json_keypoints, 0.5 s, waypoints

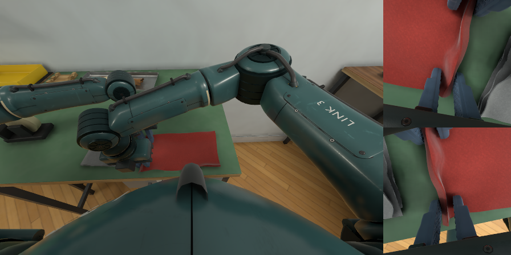R 293 152 835, 16 -6 -99, 6 -100 7, 18. L 385 156 833, -4 -6 -100, -6 100 -6, 18. Base. Head 0 50. Camera 105 0 1230, 64 0 -76, 0 -100 0
{"right": {"points": [274.4, 158.8, 953.2, 292.1, 170.7, 833.6, 294.3, 132.8, 836.2]}, "left": {"points": [389.5, 163.1, 953.2, 384.1, 174.6, 832.3, 386.3, 136.8, 834.6]}, "base": [0.0, 0.0, 0.000], "head": [0.001, 0.872]}

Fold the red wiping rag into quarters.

{"right": {"points": [275.6, 152.6, 949.9, 293.8, 154.6, 830.6, 295.4, 128.5, 833.3]}, "left": {"points": [390.1, 156.3, 950.1, 384.5, 159.2, 829.6, 386.0, 132.9, 831.8]}, "base": [0.0, 0.2, 0.000], "head": [0.003, 0.872]}
